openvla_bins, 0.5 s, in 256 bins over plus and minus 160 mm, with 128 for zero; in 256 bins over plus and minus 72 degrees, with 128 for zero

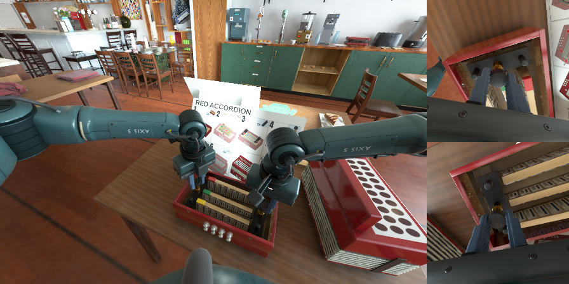R 138 174 437, 0 79 62, -87 -30 39, 24. L -52 126 499, -1 78 62, 81 -36 47, 24. Base. Head -4 38. Camera 524, 0 -79 -62

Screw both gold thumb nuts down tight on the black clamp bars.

128 128 128 128 211 193 1 128 128 128 128 210 193 1 128 128 128 128 128
